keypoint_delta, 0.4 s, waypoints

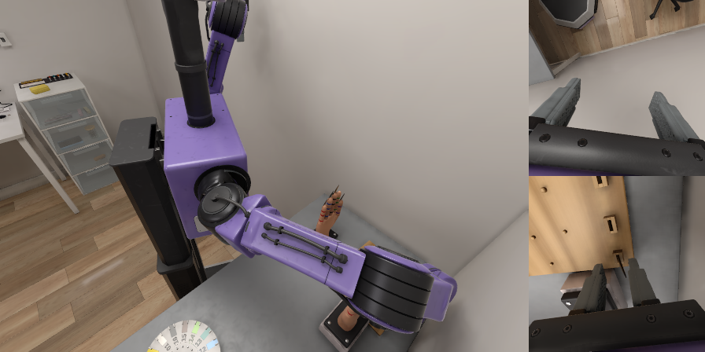R 349 763 256, -22 98 0, 57 12 -81, 32. L -103 218 1080, 0 100 0, -28 0 96, 94. Base. Camera 816, 1 66 75, 100 -1 0

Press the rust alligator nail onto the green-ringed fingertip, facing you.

R500508500500501500500501500 L500500500 B500500500
